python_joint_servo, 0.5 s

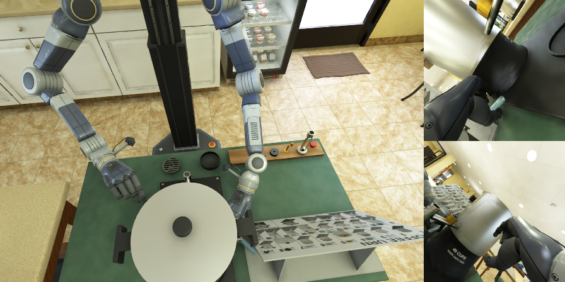R joints 62 45 -110 80 36 20 -1, 567 -82 186, 68 41 -61, 39 50 77, 30, tips 15 15 124, 15 78 125, 7 44 74, -10 40 66, -21 39 59. L joints 36 31 -57 42 117 -26 -120, 634 184 22, 53 -8 -84, -60 67 -44, 12, tips 14 -29 124, 15 -67 126, 6 -43 74, -10 -40 66, -21 -39 60. Torso joints 650. Base. Camera 830 113 807, -59 4 -81, 10 100 -2
right.servo_j([1.078, 0.790, -1.923, 1.398, 0.621, 0.355, -0.014])
right.gripper.move(0.030)
right.move_thumb(0.015, 0.015, 0.124)
right.move_index(0.015, 0.078, 0.125)
right.move_middle(0.007, 0.044, 0.074)
right.move_ring(-0.010, 0.040, 0.066)
right.move_little(-0.021, 0.039, 0.059)
left.servo_j([0.634, 0.545, -0.989, 0.740, 2.049, -0.451, -2.099])
left.gripper.move(0.012)
left.move_thumb(0.014, -0.029, 0.124)
left.move_index(0.015, -0.067, 0.126)
left.move_middle(0.006, -0.043, 0.074)
left.move_ring(-0.010, -0.040, 0.066)
left.move_little(-0.021, -0.039, 0.060)
torso.move(0.650)
base.move(0.000, 0.000, 0.000)

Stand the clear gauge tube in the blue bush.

right.servo_j([1.076, 0.791, -1.922, 1.397, 0.622, 0.355, -0.013])
right.move_thumb(0.015, 0.016, 0.124)
right.move_index(0.015, 0.077, 0.125)
right.move_little(-0.021, 0.039, 0.058)
left.servo_j([0.625, 0.544, -0.980, 0.731, 2.056, -0.451, -2.111])
left.gripper.move(0.002)
left.move_thumb(0.015, -0.035, 0.124)
left.move_index(0.015, -0.059, 0.126)
left.move_middle(0.006, -0.043, 0.073)
left.move_little(-0.021, -0.039, 0.059)
